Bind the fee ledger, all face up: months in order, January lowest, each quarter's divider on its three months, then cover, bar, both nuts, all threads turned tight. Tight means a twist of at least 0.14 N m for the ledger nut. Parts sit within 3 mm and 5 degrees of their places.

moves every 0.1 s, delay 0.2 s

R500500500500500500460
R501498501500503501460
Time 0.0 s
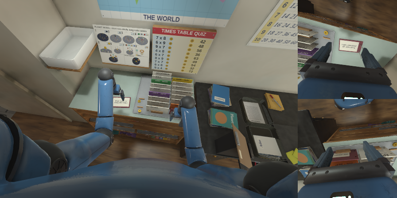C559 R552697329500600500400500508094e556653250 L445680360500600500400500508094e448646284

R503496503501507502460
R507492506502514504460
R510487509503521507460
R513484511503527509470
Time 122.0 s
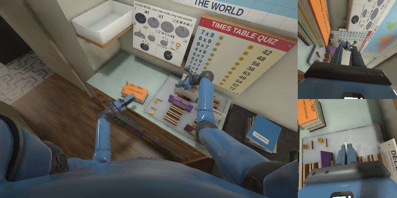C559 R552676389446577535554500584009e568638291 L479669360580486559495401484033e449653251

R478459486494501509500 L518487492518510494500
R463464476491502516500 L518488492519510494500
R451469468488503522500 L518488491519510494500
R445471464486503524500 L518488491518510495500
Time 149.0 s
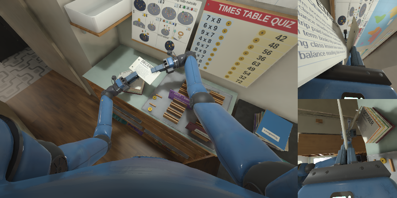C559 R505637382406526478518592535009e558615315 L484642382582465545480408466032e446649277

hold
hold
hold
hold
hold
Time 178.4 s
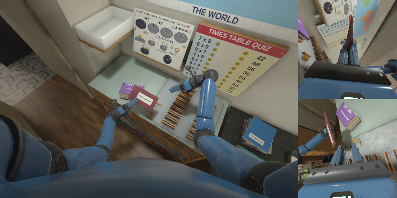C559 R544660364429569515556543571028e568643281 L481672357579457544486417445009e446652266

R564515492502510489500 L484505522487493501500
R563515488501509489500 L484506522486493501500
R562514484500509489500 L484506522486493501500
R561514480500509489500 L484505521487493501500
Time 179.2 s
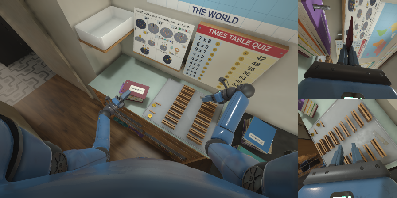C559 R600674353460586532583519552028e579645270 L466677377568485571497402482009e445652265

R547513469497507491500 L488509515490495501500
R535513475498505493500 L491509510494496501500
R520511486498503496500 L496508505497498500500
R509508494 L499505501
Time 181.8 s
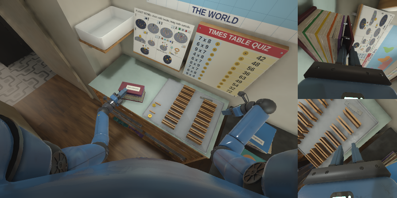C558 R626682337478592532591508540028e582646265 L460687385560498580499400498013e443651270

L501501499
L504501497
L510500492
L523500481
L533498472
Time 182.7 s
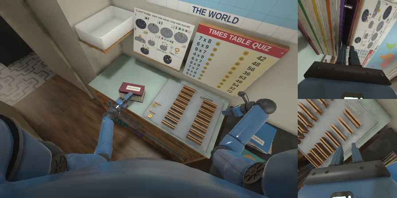C559 R626682337478592532591508540028e582646265 L472686375560498580499400498014e448653256

L488492496499497500500
L491497498499498499500
L495499498
hold
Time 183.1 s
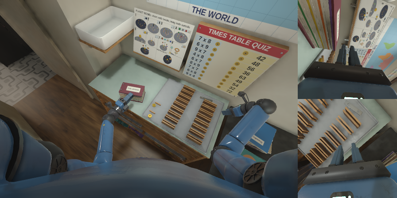C559 R626682337478592532591508540028e582646265 L471680370557500582500400500014e450653247

hold
hold
B501501501
B505507507
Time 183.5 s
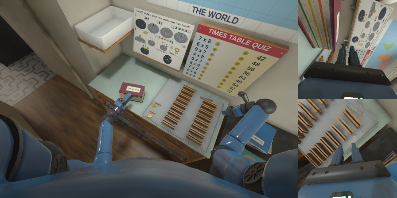C559 R626682337478592532591508540028e582646265 L470680369556500583499400501014e450653247

B512518519
L498501502 B520530531
B526539539
B529543543
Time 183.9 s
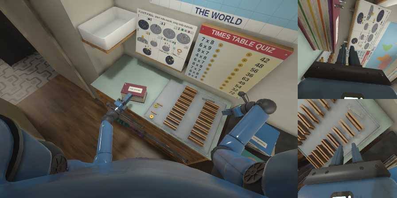C558 R625682338477592532591509540028e577646269 L469679370556500583499400500014e445653249

L496502503500500500500 B527542542
B523535536
B516524525
B507511512
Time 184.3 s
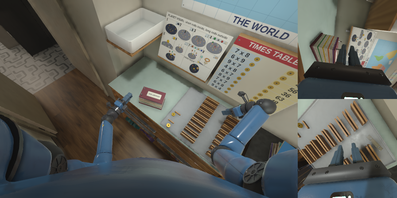C559 R627682336479593531591508540028e582646265 L471681369556500583499400501014e450653245

hold
hold
hold
hold
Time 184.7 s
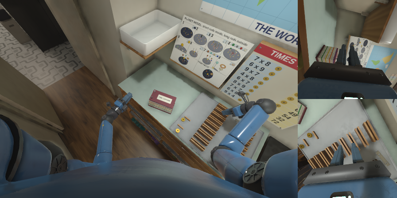C559 R626682337478592531591508540028e583646264 L470680370556500583499400500014e450653247

hold
hold
hold
hold
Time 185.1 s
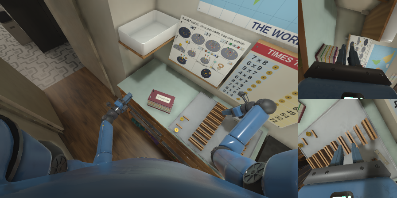C559 R626682337478592532591508540028e582646265 L470680370556500583499400500014e450653247

hold
R507505500498498497506
R515511501495496494500
R527519502492492489500
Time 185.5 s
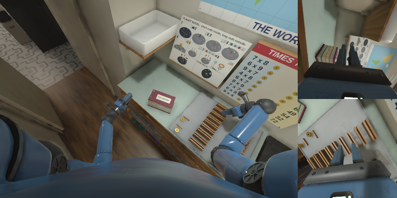C558 R626682337479593531591508540028e582646265 L470680370556500583499400500014e449653247

R538525501488488485500
R544527499485485483500
R546526498484482483500
R543522497483480484500
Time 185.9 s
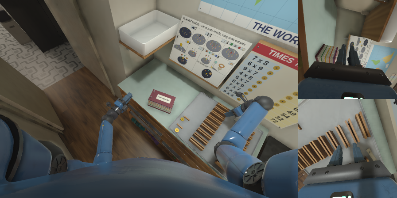C559 R638690337490598518587500550034e587643271 L470680370556500583499400500014e450653247

R539519496483479485500
R531519497486482488500
R522518498489487492500
R512514498494492495500
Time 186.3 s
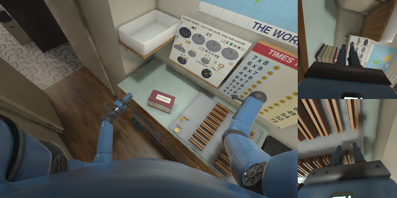C559 R656701336511599493568497573034e595634282 L470680370556500583499400500014e450653247

R504510499
R500506499
R500501500
hold
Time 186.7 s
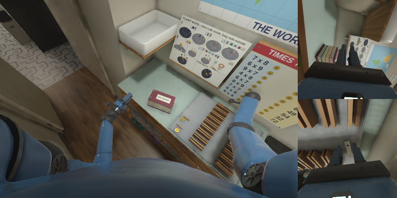C559 R662708335521597485557500582034e598629287 L470680370556500583499400500014e450653247

hold
hold
hold
R500500500
hold
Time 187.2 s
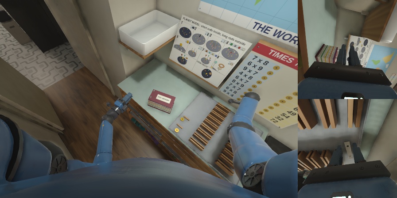C559 R662708335521597485557500582034e598629287 L470680370556500583499400500014e450653247

hold
R499503501
R498506501
R499508501
R500508500
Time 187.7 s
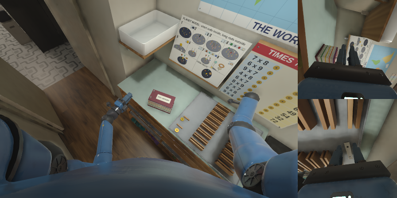C559 R662709336521597485557500582034e599628287 L470680370556500583499400500014e450653247

R500505500
R500503500
R500502500
hold
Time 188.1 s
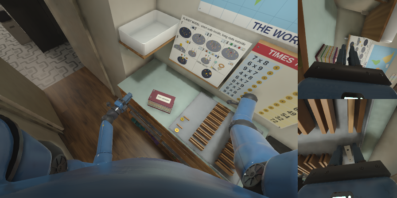C559 R662712336521597485557500582034e600626289 L470680370556500583499400500014e450653247

hold
R500500500500500500466
hold
hold
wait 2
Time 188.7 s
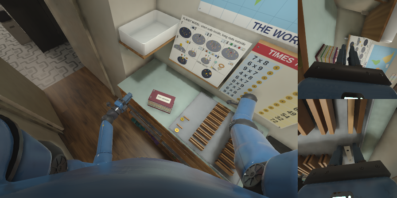C559 R662712336521597485557500582029e600626289 L470680370556500583499400500014e450653247

hold
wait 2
R500494499
R499488500500499500500
R491481505499496500500
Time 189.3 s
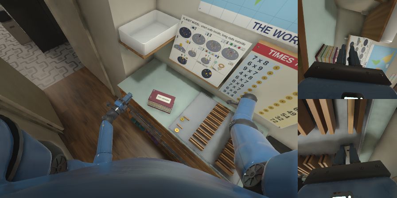C559 R662712336521597485557500582017e599627288 L470680370556500583499400500014e450653247

R480476511499493500500
R465476518500488500500
R452480524500483500500
R444483527500481500500
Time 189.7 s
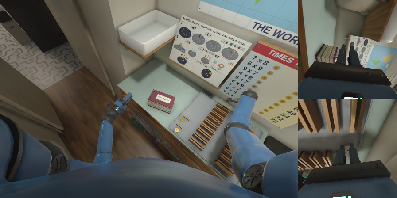C559 R655703339522597487551500586017e591634285 L470680370556500583499400500014e449653247

R442485527500480501500
R440486525500479501500
R439487524500479501500
R439488522500480500500
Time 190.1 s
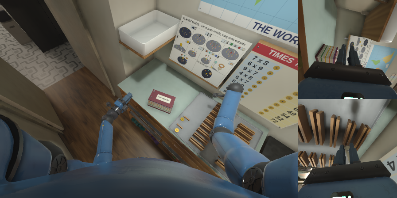C559 R631696351525597494523500597017e578640283 L470680370556500583499400500014e450653247

R438489520500480500500
R437489517500480501500
R436489516500480501500
R436490514500480500500
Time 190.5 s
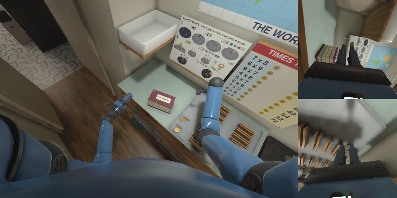C559 R604691360525597502492500600017e567643282 L470680370556500583499400500014e450653247

R436491512500479500500
R436491510500479501500
R435491508500480501500
R434491506500480500500
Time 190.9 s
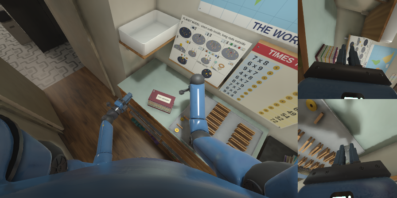C559 R579687365524597509465500594017e559644281 L470680370556500583499400500014e450653247

R434491504500479500500
R434493502500479501500
R434494500500479501500
R434495498500479500500
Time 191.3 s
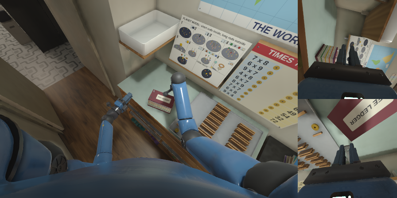C559 R549683368520597516437501578017e550643282 L470680370556500583499400500014e450653247

R436496496501479500500
R444501495501481501500
R456506495500485501500
R474507497500491500500
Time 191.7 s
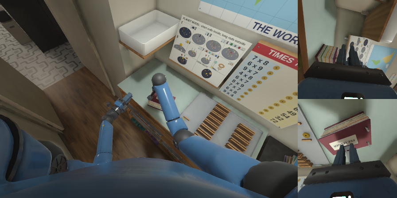C559 R520681367514597522416500554017e541642282 L470680370556500583499400500014e450653247

R490507499
R498504500
hold
hold
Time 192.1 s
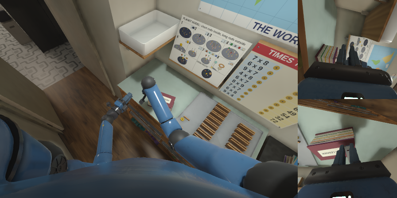C559 R507684365511597523408500540017e536641281 L470680370556500583499400500014e450653247

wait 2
R500500500
R498500501500499500500
R496500503
R495500503
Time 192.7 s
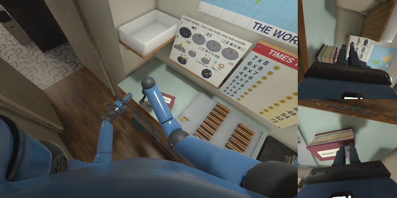C559 R507684366510597523408500540017e536641281 L470680370556500583499400500014e450653247

R495500503501500500500
R496500503
R497501501
R499503500
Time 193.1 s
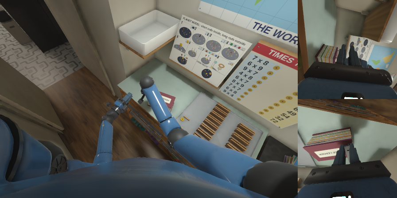C559 R505684367510597524408500540017e535640283 L470680370556500583499400500014e450653247

R500505500
R500505500
R500505500
R500505500
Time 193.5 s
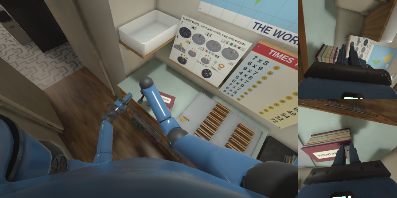C559 R504686367510596524408500540017e535640283 L470680370556500583499400500014e450653247

R500505500
R500505499
R500505499
R500505500
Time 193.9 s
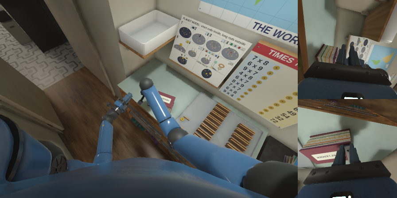C559 R504689367510596524408500540017e535640283 L470680370556500583499400500014e450653247

R500503500
hold
hold
R500502500500500500513
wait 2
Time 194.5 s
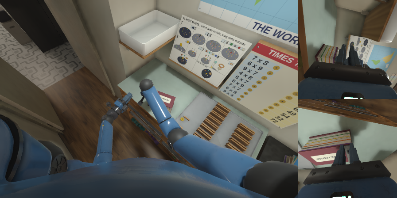C559 R504690367510596524408500540017e535640283 L470680370556500583499400500014e450653247

R500501500
hold
hold
R501495500
R502489499500499500500
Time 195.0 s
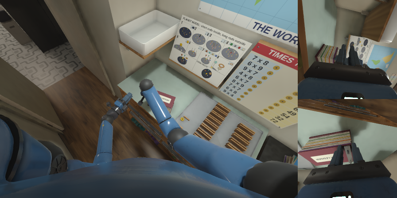C559 R504690367510596524408500540030e535640282 L470680370556500583499400500014e450653247

R510484495498494500500
R521482489496489500500
R536486481494481500500
R548494475492473501512
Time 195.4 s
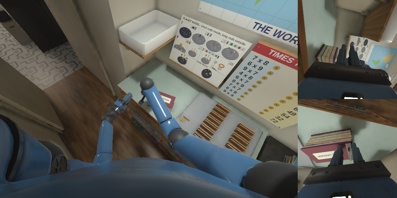C559 R506686366509597524407500536030e536641282 L470680370556500583499400500014e450653247

R553501472491467503500
R553507472493464504500
R550511473496463505500
R546513474498463507500
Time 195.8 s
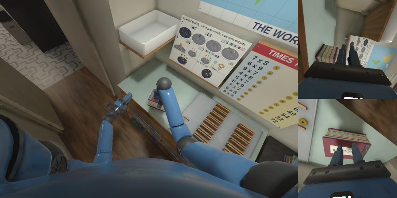C559 R528683355498599514400499491030e550648271 L470680370556500583499400500014e450653247

R541516476501463508500
R537518478504463509500
R533521480508464509500
R528524483511465509500
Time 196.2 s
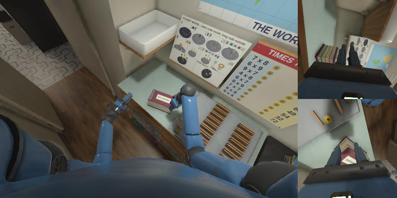C559 R546689345483598508417490445042e557650263 L470680370556500583499400500014e450653247

R521528487513468508500
R515529491513473507500
R509523495509482504500
R504515498505491502500
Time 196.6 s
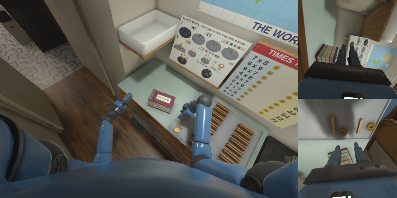C559 R558699338465593509458492410042e560652255 L470680370556500583499400500014e450653247

R501507500502496501500
R500502500501499500500
hold
hold
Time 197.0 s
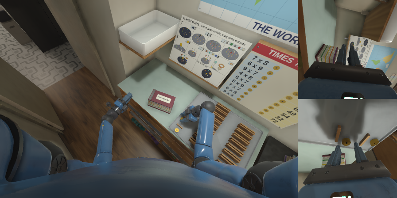C559 R561707336458590510475499403042e561652254 L470680370556500583499400500014e450653247

hold
R500502500
R500504500
R501505500
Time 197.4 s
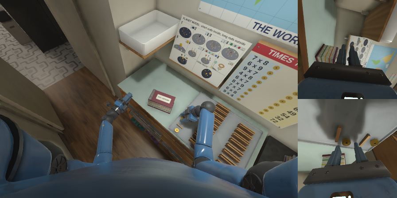C559 R561707336459591511475500403042e561652254 L470680370556500583499400500014e450653247

R501505500
R500506500
R500505500
R500504500
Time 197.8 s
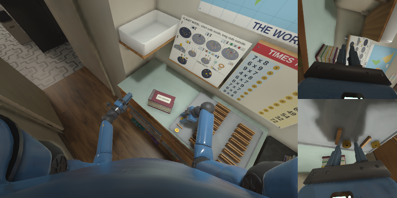C559 R561709336459591511475500403042e561652254 L470680370556500583499400500014e450653247

hold
R500501499
hold
hold
R500500500500500500460
